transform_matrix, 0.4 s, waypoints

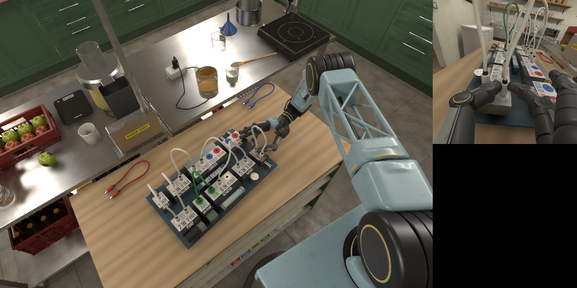R 630 -110 84, -21 95 -22, 96 24 12, 8, tips 0 -18 175, 30 94 177, 0 14 177, -30 95 177. Base. Camera 121 306 1087, 51 -22 -83, -48 -87 -7
matrix: -0.167 0.963 -0.211 0.630 0.191 0.242 0.951 -0.110 0.967 0.119 -0.225 0.084; gripper: 0.008; thumb: 0.000 -0.018 0.175; index: 0.030 0.094 0.177; middle: 0.000 0.014 0.177; ring: -0.030 0.095 0.177
base: 0.000 0.000 0.000

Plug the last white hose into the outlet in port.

matrix: -0.178 0.963 -0.202 0.632 0.215 0.239 0.947 -0.111 0.960 0.126 -0.249 0.062; gripper: 0.000; thumb: 0.000 0.013 0.159; middle: 0.000 -0.031 0.148
